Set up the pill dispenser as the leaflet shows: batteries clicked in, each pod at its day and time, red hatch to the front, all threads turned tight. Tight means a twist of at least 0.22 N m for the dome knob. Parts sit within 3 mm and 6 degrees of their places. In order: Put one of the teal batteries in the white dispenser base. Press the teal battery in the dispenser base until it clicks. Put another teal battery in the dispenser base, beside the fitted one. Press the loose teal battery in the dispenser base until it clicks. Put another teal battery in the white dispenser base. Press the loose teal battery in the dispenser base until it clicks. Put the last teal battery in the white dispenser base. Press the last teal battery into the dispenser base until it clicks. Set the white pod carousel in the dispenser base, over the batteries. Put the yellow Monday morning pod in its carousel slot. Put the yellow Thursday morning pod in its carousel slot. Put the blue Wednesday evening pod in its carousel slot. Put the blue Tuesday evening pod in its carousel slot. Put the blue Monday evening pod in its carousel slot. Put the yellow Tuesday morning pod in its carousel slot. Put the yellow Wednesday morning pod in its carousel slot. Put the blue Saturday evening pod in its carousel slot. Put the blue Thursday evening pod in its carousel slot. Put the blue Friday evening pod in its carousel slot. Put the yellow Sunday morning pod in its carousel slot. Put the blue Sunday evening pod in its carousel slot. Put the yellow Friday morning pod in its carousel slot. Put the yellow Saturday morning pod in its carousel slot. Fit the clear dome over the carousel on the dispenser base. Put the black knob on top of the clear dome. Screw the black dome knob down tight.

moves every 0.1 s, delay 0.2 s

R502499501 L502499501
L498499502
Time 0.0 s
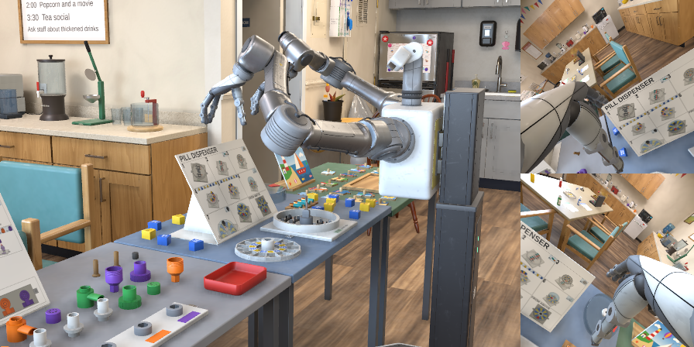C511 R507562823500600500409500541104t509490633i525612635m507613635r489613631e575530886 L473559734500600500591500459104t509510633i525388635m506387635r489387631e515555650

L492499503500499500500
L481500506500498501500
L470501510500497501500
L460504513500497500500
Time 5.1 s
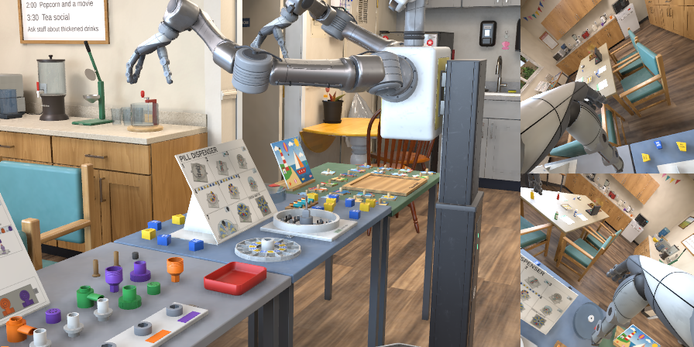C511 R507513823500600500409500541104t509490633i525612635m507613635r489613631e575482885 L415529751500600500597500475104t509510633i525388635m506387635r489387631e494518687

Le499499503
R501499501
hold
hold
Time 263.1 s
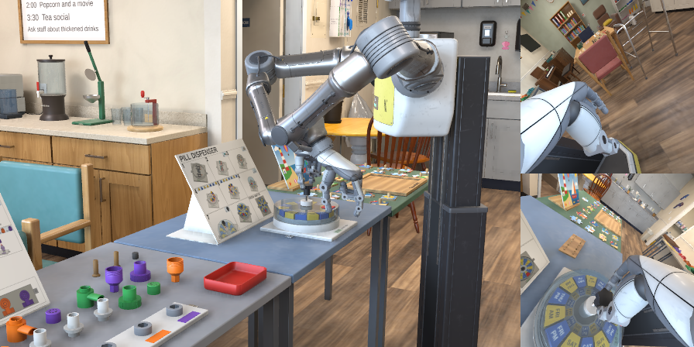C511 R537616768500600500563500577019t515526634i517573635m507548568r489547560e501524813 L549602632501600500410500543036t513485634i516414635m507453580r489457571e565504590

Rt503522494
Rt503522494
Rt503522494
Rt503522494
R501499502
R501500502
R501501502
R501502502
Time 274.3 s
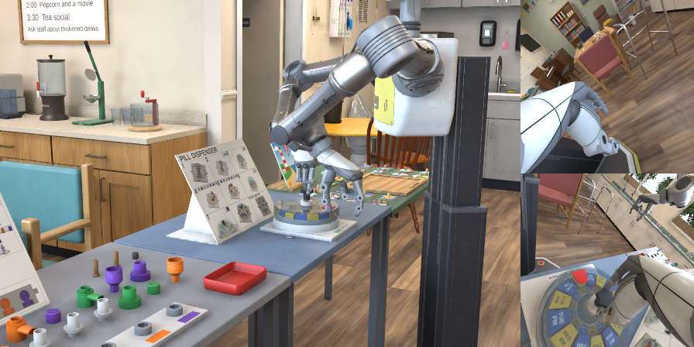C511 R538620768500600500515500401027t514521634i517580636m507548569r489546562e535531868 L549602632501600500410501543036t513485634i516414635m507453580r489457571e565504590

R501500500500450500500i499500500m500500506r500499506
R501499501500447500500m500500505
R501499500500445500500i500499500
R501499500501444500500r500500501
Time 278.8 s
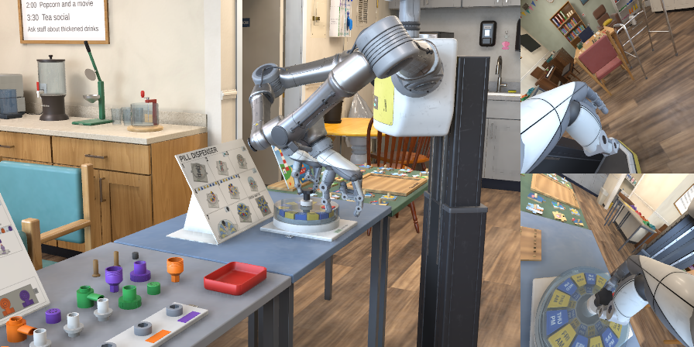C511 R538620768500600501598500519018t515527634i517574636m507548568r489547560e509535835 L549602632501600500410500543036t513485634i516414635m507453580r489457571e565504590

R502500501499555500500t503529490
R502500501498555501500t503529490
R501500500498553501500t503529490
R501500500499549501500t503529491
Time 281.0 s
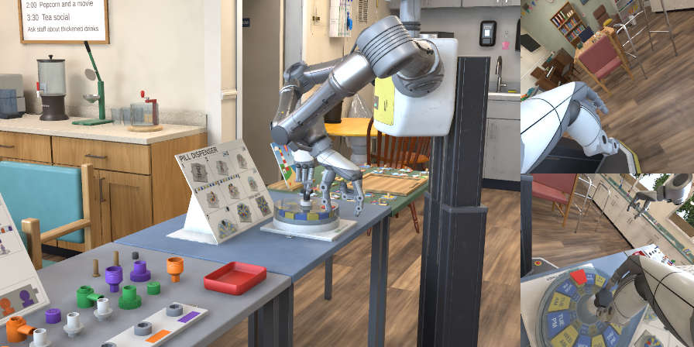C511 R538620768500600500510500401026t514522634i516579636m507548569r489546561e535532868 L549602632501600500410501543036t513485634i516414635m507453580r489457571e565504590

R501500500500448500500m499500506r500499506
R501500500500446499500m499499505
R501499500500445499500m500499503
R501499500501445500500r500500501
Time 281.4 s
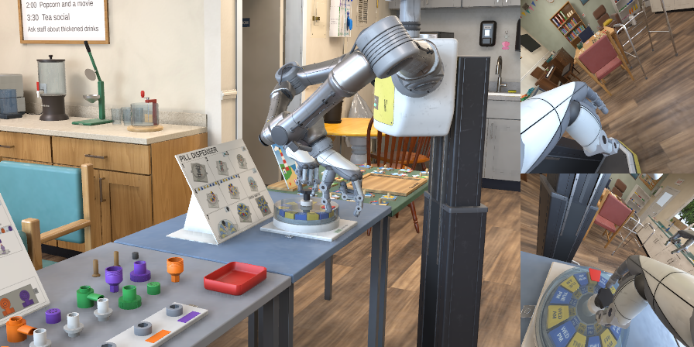C511 R538621768499600500564500423030t513519634i516583636m507548577r489544569e529535862 L549602632501600500410501543036t513485634i516414635m507453580r489457571e565504590

R501499500501445500500m500500501
R501499500502444500500
R500499501502445501500
R500499501501445501500
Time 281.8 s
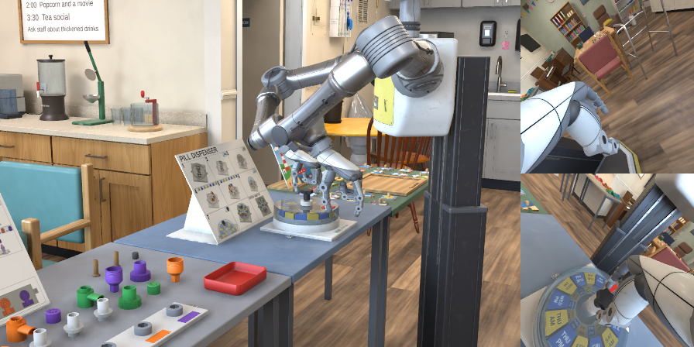C511 R538620768501600498600499493029t513519634i516582636m507547580r489544571e515538844 L549602632501600500410501543036t513485634i516414635m507453580r489457571e565504590

R500500501501444501500
R500500501501445501500e482488445
R500499501501445502500
R500499501501444502500
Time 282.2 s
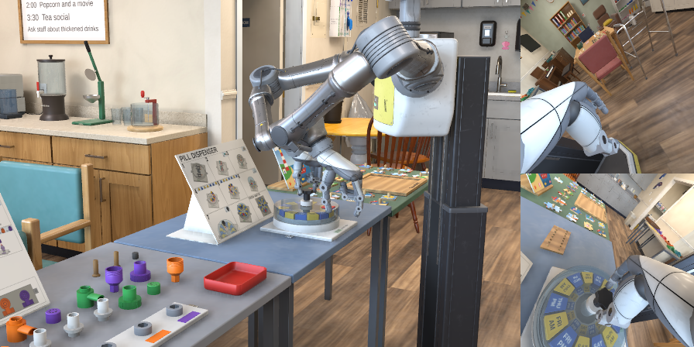C511 R538621768501600499566500575029t513519634i516582636m507547580r489544571e503534817 L549602632501600500410501543036t513485634i516414635m507453580r489457571e565504590

R500499500501445501500
R500499500501445501500
R500499501500445502500
R500499501500445502500
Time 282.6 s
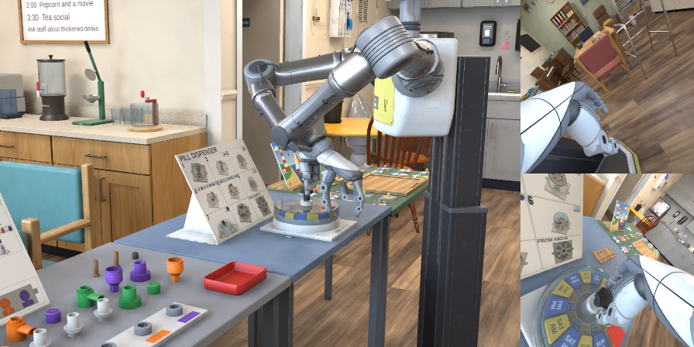C511 R537620768501600500501500600029t513519634i516582636m507547580r489544571e500530802 L549602631501600500410501543036t513485634i516414635m507453580r489457571e565504590

R501499500500450501500
R501499500500458501500
R501499500500472501500
R501499500500487501500
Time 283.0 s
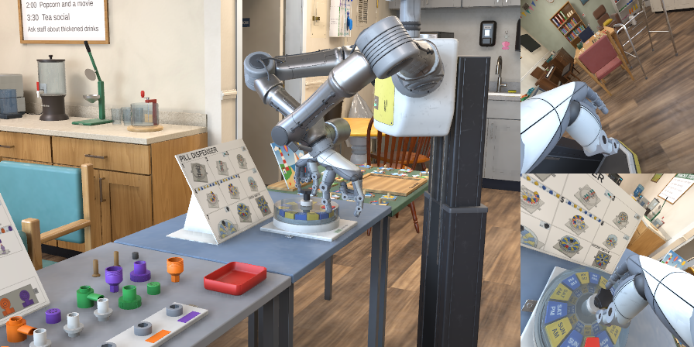C511 R537620768500600500430500571029t513519634i516582636m507547580r489544571e499524786 L549602632501600500410501543036t513485634i516414635m507453580r489457571e565504590

R501500501500497500500
hold
Ri500499500
R501499501t501504500i500495500
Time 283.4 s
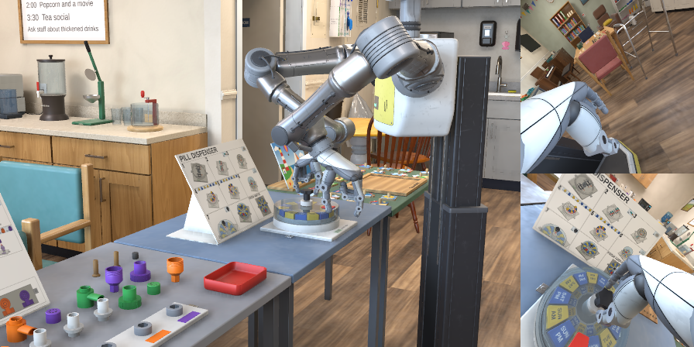C511 R537620768500600500414500551029t513519634i516582636m507547580r489544571e499521782 L549602632501600500410501543036t513485634i516414635m507453580r489457571e565504590

R501498501t501507500i500492500
Rt502510500i500490500
Rt502509500i500494499
Rt500499500i500498499
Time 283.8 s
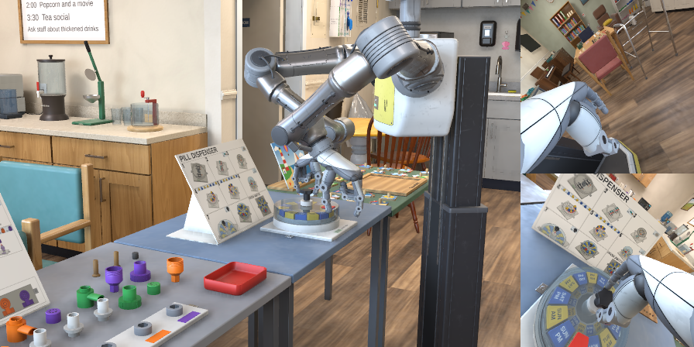C511 R537620768500600500414500551022t514524634i517577636m507547580r489544571e499521782 L549602632501600500410500543036t513485634i516414635m507453580r489457571e565504590

Rt500510498i501487497m500500499r500500498
R500501502499509501500t502521494i503477493m500500496r500500497
R501500502499524501500t503529491i504471490r500500497
R501500501500538500500t503528491m500500497r500500497e498510523
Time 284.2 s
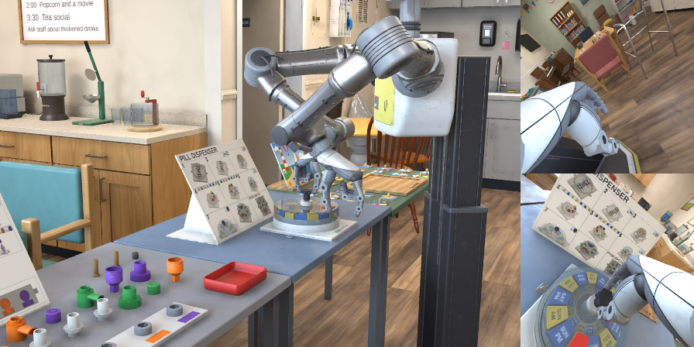C511 R537620768500600500417500555019t514525634i517573635m507547579r489544570e499522783 L549602632501600500410501543036t513485634i516414635m507453580r489457571e565504590

R501500501500548499500t503529491i504472490m500500497r500500497
R501500502500553500500t502529491m500500497r500500497
R501500502500555500500t502528491m500500497r500500497
R501500502499555500500t503529491m500500497r500501497
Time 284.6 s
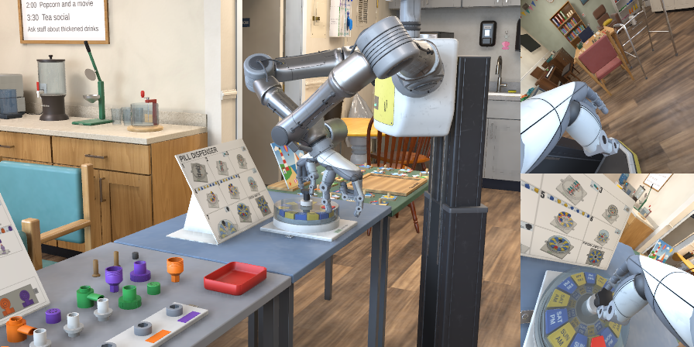C511 R537620768500600500458500591018t515526634i517573635m507547575r489544566e499526791 L549602632501600500410500543036t513485634i516414635m507453580r489457571e565504590

R501500502499555500500t503529491m500500497r500501497
R501500501499555500500t503528491m500500497r500501497e509511545
R501500501499555500500t503529490m500500497r500501498
R501500501499555500500t503529491m500501498r500501498
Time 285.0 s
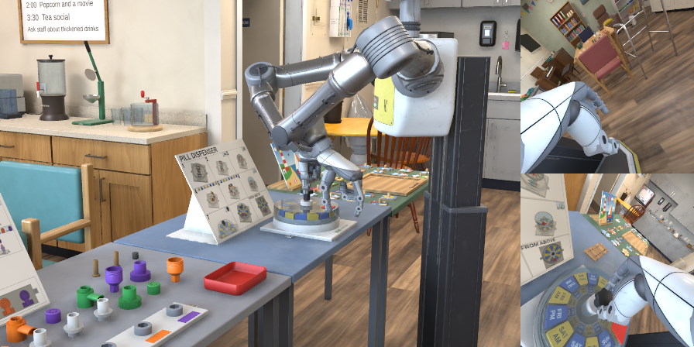C511 R537620768499600501547500589018t515526634i517573635m507547571r489545562e502534813 L549602632501600500410500543036t513485634i516414635m507453580r489457571e565504590

R501500502499555500500t503528491m500501498r500502499
R501500502499555500500t503528491m500501499
R501500501499556500500t503528491m500501499
R501500501499556500500t502528491e529501552
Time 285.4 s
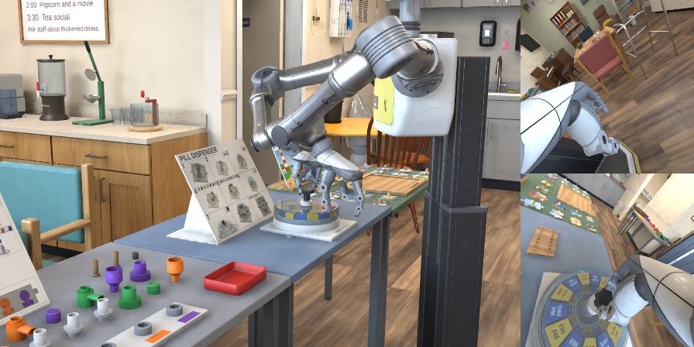C511 R538620768500600501596500527018t515526634i517573635m507548568r489547560e510538834 L549602632501600500410500543036t513485634i516414635m507453580r489457571e565504590

R501500502499556500500t503528491
R501500501499555500500t502528491
R501500501499555501500t502528491
R501500502499555501500t502528491
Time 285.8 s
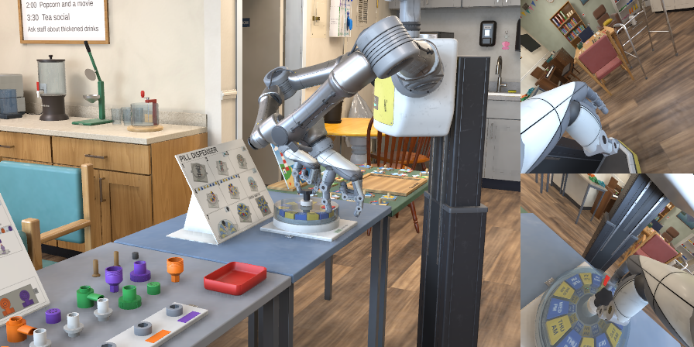C511 R538620768501600501590500457019t515526634i517573635m507549567r489547560e519538850 L549602632501600500410500543036t513485634i516414635m507453580r489457571e565504590

R501500502499553501500t502528491
R501500501499549501500t502528491
R501500501499542501500t502528491
R501500501498529500500t502528491
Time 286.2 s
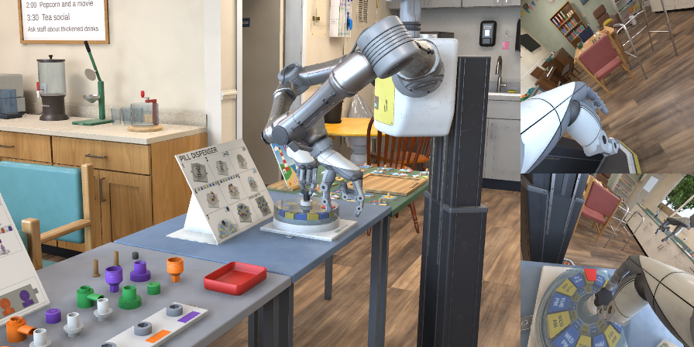C511 R538620768501600502533501406018t515527634i517574635m507549567r489547560e532535865 L549602632501600500410500543036t513485634i516414635m507453580r489457571e565504590

R501500501499514500500t502528491e506500506
Rt502528491
Rt502527491
Rt502528491
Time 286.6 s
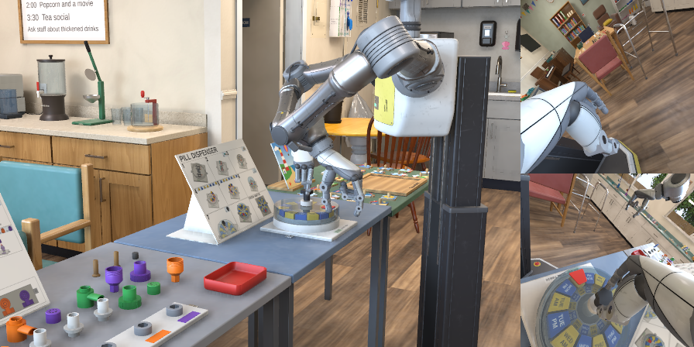C511 R538620768501600500498500400018t515527634i517574635m507549567r489547560e538533870 L549602632501600500410501543036t513485634i516414635m507453580r489457571e565504590

R501499501500500501500t501514496i502485496
Rt500501500i500500501
Rt500499500i500501500
R501498501
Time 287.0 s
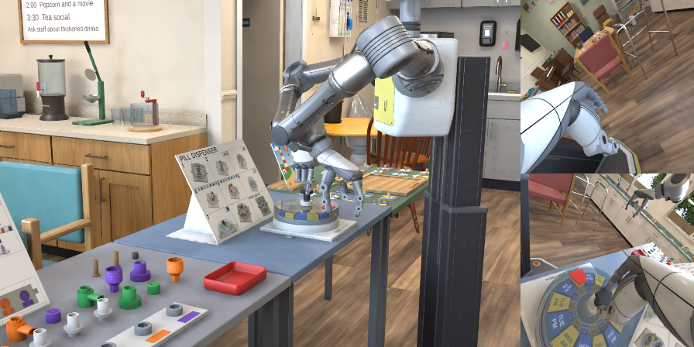C511 R537620768500600500498500400019t515526634i517575636m507549567r489547560e538533870 L549602632501600500410501543036t513485634i516414635m507453580r489457571e565504590

Rt500499500i500500499
R501500500t500499500
R502500500500492500500t499495500i500503500m500500501
R502500500500478500500t499494500i500507500m500499506r500498505
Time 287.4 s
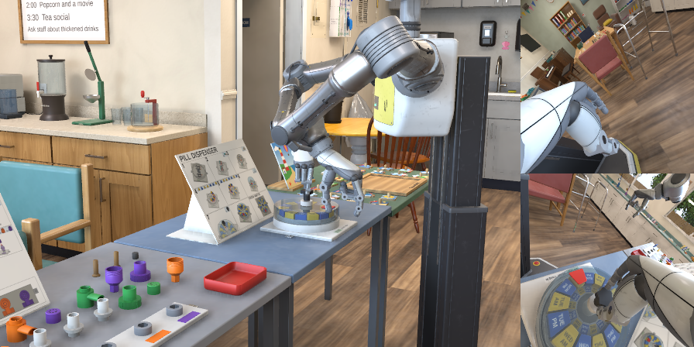C511 R537620768500600500498500400022t514525634i517577635m507549567r489547560e538533870 L549602632501600500410501543036t513485634i516414635m507453580r489457571e565504590

R501501500500465500500r500497507
R500501500500456500500i500503500m500500506r500497507
R501500500500450500500m500500506r500499506
R501499500500447500500i499499500m500499506
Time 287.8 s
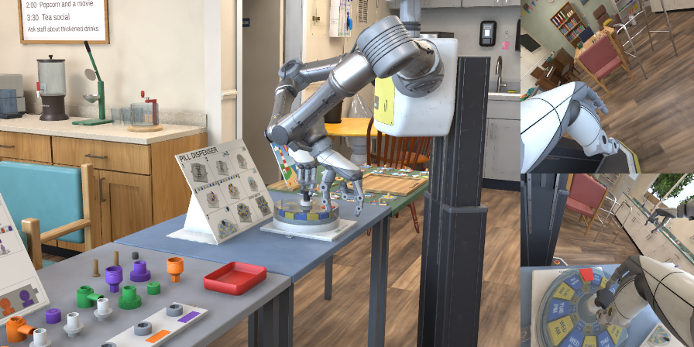C511 R538621768500600501535501406030t513519634i517583635m507548573r489544566e533531867 L549602632501600500410501543036t513485634i516414635m507453580r489457571e565504590

R501499500500446499500m500499505r500500503
R501499500500445500500t500501500
R500500500501444500500
R500500501502444501500
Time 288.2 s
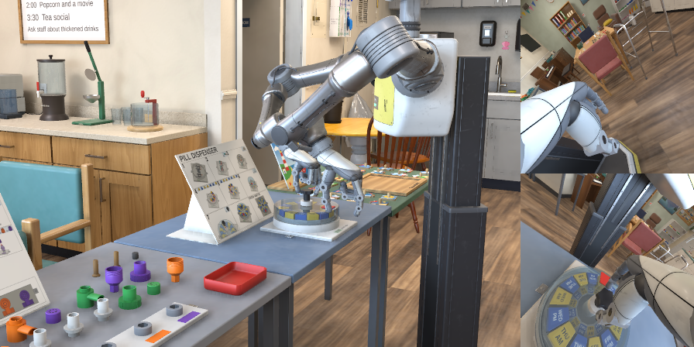C511 R538620768500600499590499457030t513519634i516583635m507547580r489544571e522536855 L549602632501600500410501543036t513485634i516414635m507453580r489457571e565504590

R500499501502445501500e470496443
R500499501501445501500
R500500501501445501500
R501500501501445501500e482491446
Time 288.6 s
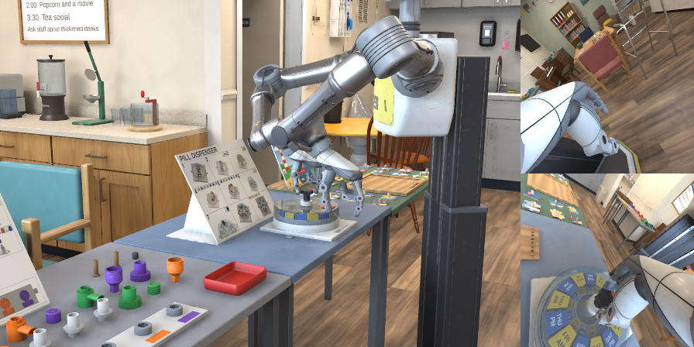C511 R538620768500600499589500546029t513520634i516583635m507547580r489543571e507535829 L549602632501600500410501543036t513485634i516414635m507453580r489457571e565504590

R500500501501445501500
R500499500501444502500
R500499500501444502500
R500500500501444501500
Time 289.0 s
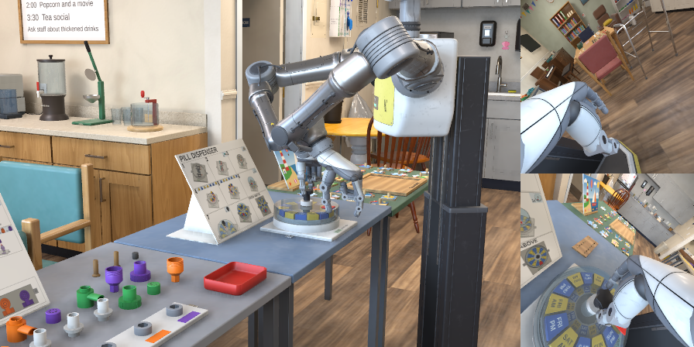C511 R537621768501600499537500593029t513520634i516583635m507547580r489543571e502532813 L549602632501600500410501543036t513485634i516414635m507453580r489457571e565504590

R500500500500445501500e497484457
R500499500500445501500
R500499500499448501500
R501499500499455501500
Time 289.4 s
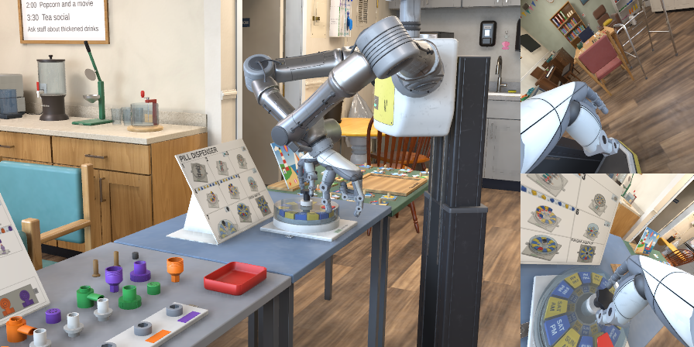C511 R537621768501600500449500586029t513520634i516583635m507547580r489543571e499525790 L549602632501600500410501543036t513485634i516414635m507453580r489457571e565504590

R501499500500467501500
R502499500500483501500
hold
R501500501
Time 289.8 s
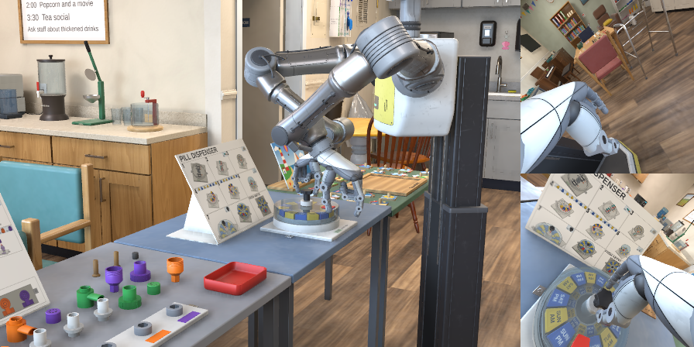C511 R537620768500600500414500552029t513520634i516583635m507547580r489543571e499521780 L549602632501600500410501543036t513485634i516414635m507453580r489457571e565504590

hold
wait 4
Rt500502500i500497500
R501499501t501506500i500493500
Rt501509500i500490500
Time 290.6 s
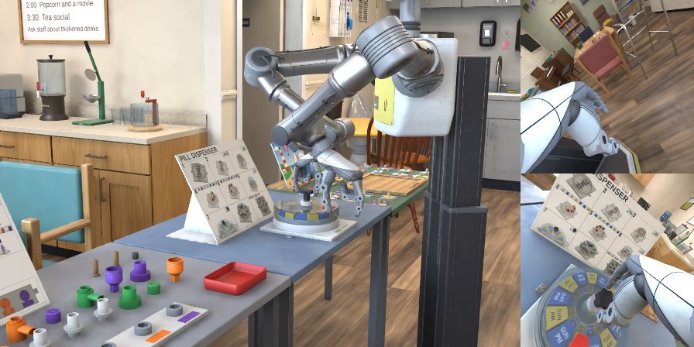C511 R537620768500600500414500552029t514520634i516582635m507547580r489543571e500521780 L549602632501600500410501543036t513485634i516414635m507453580r489457571e565504590

hold
R501500501t500506499i501494499m500500499r500500499
R501501502500502499500t501516496i502485496m500500497r500500497
R501501502500514499500t502526492i504475491m500500496
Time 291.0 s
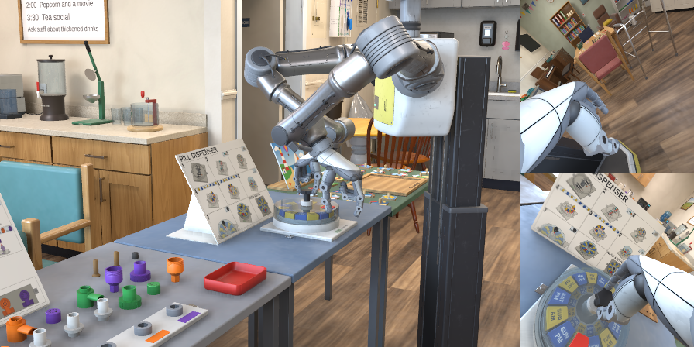C511 R537620768500600500414500552020t514525635i516575636m507547580r489543571e500521780 L549602632501600500410500543036t513485634i516414635m507453580r489457571e565504590

R501500502500529500500t502527491i503475491r500500497e498506517
R501500502500542500500t503529491i504473491m500500497r500500497
R501500501499551500500t503529491m500500497r500500497
R501500502499554500500t503529491m500500497r500500497
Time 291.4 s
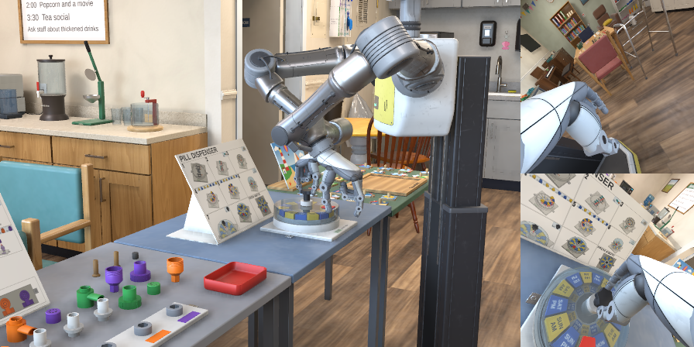C511 R537621768500600500440500580018t515526634i516573635m507547576r489544567e499524787 L549602631501600500410500543036t513485634i516414635m507453580r489457571e565504590

R501500502500555500500t502529491m500500497r500501497
R500500501500555500500t503529491m500500497r500501497
R500500502499555500500t503529491m500500497r500501497
R501500502499555500500t503529491m500500497e509509547
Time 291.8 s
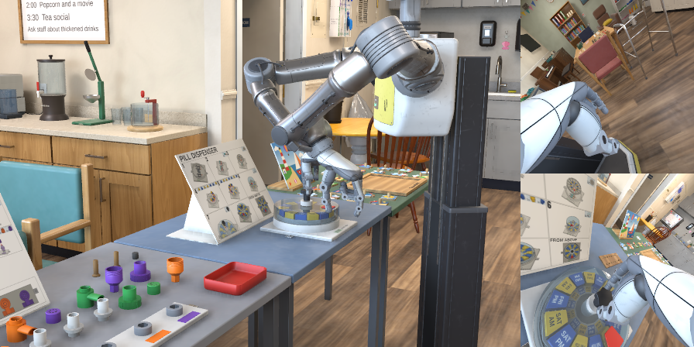C511 R538621768500600500506500600018t515526634i518573635m507547572r489544564e500529800 L549602632501600500410500543036t513485634i516414635m507453580r489457571e565504590

R501500502500555500500t503529491m500501497r500501498
R501500502500555500500t503529491
R501500502499555500500t504529491m500501499r500502499
R501500502499555500500t504529491
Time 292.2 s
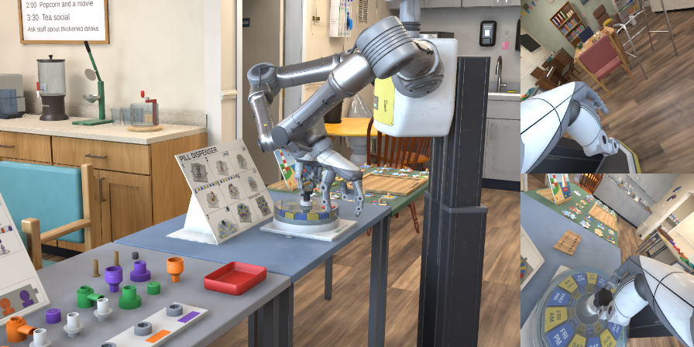C511 R538621768500600501582500557018t515526634i518573635m507548568r489545561e505535824 L549602632501600500410500543036t513485634i516414635m507453580r489457571e565504590

R501500502499555500500t504529491
R501500502499555501500t504529491
R501500503499555501500t504529491
R501500503499555500500t504529491e535496547
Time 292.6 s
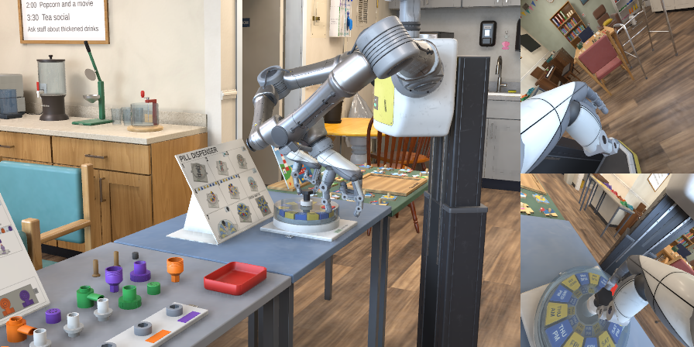C511 R538621768500600501599500489018t515526634i518573635m507548568r489547560e513537841 L549602632501600500410500543036t513485634i516414635m507453580r489457571e565504590

R501500502499555500500t504529491
R502500502499554501500t504529491
R502500502499553501500t504529491
R502500502499547500500t504529491
